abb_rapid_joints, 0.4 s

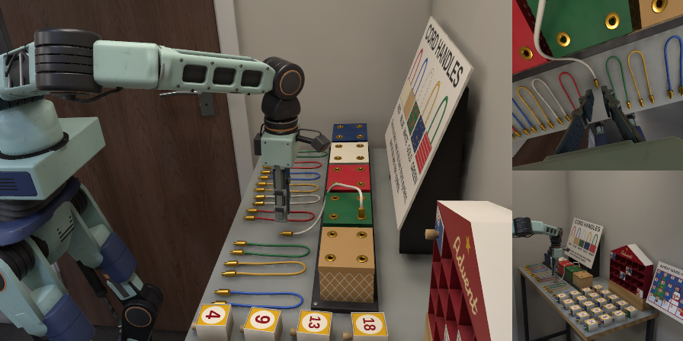R joints 41 76 71 88 109 -75 43, 570 -6 69, -7 1 -100, -4 -100 -1, 21. Torso joints 414. Base. Camera 725 -816 584, -22 86 -45, 98 19 -11
MoveAbsJ [41.5,76.2,71.5,87.7,108.6,-75.1,42.9], vmax, fine, tool0;
g_MoveTo 20.5;
Set_torso [414.2];
Set_base [0.0,0.0,0.0];

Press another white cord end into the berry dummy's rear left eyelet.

MoveAbsJ [38.7,78.6,69.4,83.2,107.6,-74.6,41.4], vmax, fine, tool0;
Set_base [0.0,0.1,0.0];
